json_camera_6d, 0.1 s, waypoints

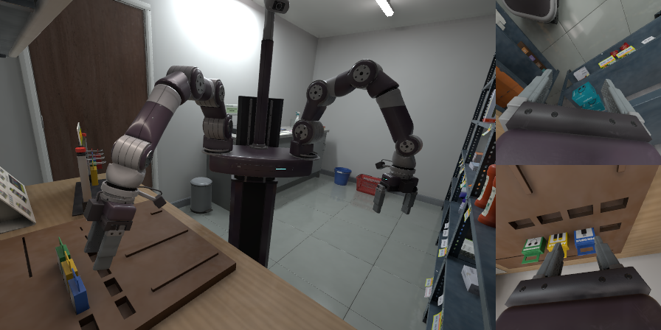R -314 187 465, -33 95 -1, 73 25 -64, 59. L 495 152 768, -7 96 28, 100 5 7, 94. Base. Camera 438, 7 -96 -28
{"right": {"position": [-0.314, 0.187, 0.465], "rotation": [0.606, 0.215, 0.766, 0.726, 0.246, -0.642], "gripper": 0.059}, "left": {"position": [0.495, 0.152, 0.768], "rotation": [-0.054, -0.282, 0.958, 0.996, 0.052, 0.071], "gripper": 0.094}, "base": [0.000, 0.000, 0.000]}

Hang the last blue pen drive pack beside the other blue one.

{"right": {"position": [-0.310, 0.193, 0.449], "rotation": [0.581, 0.267, 0.769, 0.732, 0.242, -0.637], "gripper": 0.059}, "left": {"position": [0.495, 0.152, 0.768], "rotation": [-0.054, -0.281, 0.958, 0.996, 0.052, 0.071], "gripper": 0.094}, "base": [0.001, 0.000, -0.001]}
